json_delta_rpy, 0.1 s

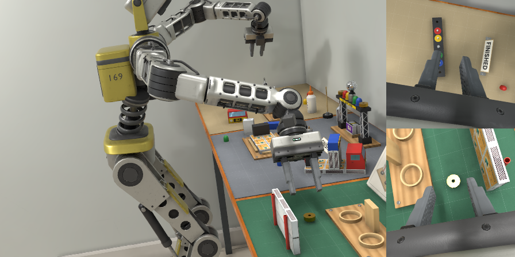R 352 -692 68, -4 -63 -78, -100 5 0, 47. L 485 351 213, -5 56 -83, 100 -3 -8, 29. Base. Camera 73 -1685 542, 5 96 -29, 99 -9 -14

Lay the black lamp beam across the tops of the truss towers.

{"left": {"position": {"x": -0.7, "y": 2.8, "z": 0.4}, "rotation": {"roll": -0.4, "pitch": -0.9, "yaw": 3.1}}}
